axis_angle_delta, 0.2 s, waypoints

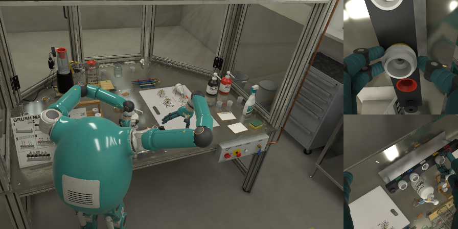R 244 -380 342, 4 41 -91, -20 90 39, 126, tips 0 -75 146, 12 74 147, -12 74 147. L 323 -55 126, -2 13 -99, -93 -36 -3, 41, tips 0 29 145, 12 -29 146, -12 -28 146. Base. Camera -1041 -424 1334, 81 5 -58, 13 -99 11

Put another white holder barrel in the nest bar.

right position: 0.0 0.1 0.0; thumb: 0.0 0.0 0.0; index: 0.0 0.0 0.0; middle: 0.0 0.0 0.0
left position: 0.0 0.0 -0.1; gripper: 4.9; thumb: 0.0 0.4 0.0; index: 0.0 -0.4 0.0; middle: 0.0 -0.4 0.0
base: 0.0 0.0 0.0
